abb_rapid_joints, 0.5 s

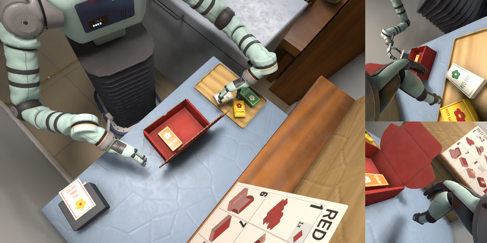R joints 29 35 -18 114 53 -69 29, 542 -141 136, 32 19 -93, 80 48 37, 51, tips 12 7 104, 18 72 105, 3 72 105. L joints 35 49 -8 83 128 -113 -56, 499 308 97, 22 -10 -97, 26 96 -4, 67, tips 13 0 105, 18 -79 106, 3 -79 105. Torso joints 228. Base. Camera 722 -144 903, -26 26 -93, 52 85 9
T_ROB_R: MoveAbsJ [29.2,34.6,-18.4,114.0,53.1,-68.5,28.8], vmax, fine, tool0;
T_ROB_R: g_MoveTo 51.5;
T_ROB_R: Set_thumb [12.4,7.5,104.0];
T_ROB_R: Set_index [17.8,71.5,105.4];
T_ROB_R: Set_middle [3.3,71.6,105.2];
T_ROB_L: MoveAbsJ [34.6,48.6,-8.2,82.9,128.1,-113.2,-56.0], vmax, fine, tool0;
T_ROB_L: g_MoveTo 66.6;
T_ROB_L: Set_thumb [12.6,0.4,104.5];
T_ROB_L: Set_index [17.7,-78.7,105.6];
T_ROB_L: Set_middle [3.4,-79.0,105.4];
Set_torso [228.4];
Set_base [0.0,0.0,0.0];

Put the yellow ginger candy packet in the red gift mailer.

T_ROB_R: MoveAbsJ [29.1,34.6,-18.4,114.1,53.1,-68.5,28.8], vmax, fine, tool0;
T_ROB_R: g_MoveTo 52.1;
T_ROB_R: Set_thumb [12.4,7.3,104.0];
T_ROB_R: Set_index [17.8,72.0,104.8];
T_ROB_R: Set_middle [3.3,71.9,105.1];
T_ROB_L: MoveAbsJ [47.0,46.0,-7.5,55.4,131.1,-125.9,-81.2], vmax, fine, tool0;
T_ROB_L: g_MoveTo 66.7;
T_ROB_L: Set_thumb [12.4,0.3,104.5];
T_ROB_L: Set_index [17.6,-78.1,105.5];
T_ROB_L: Set_middle [3.4,-79.2,105.4];
Set_base [0.1,0.0,0.0];
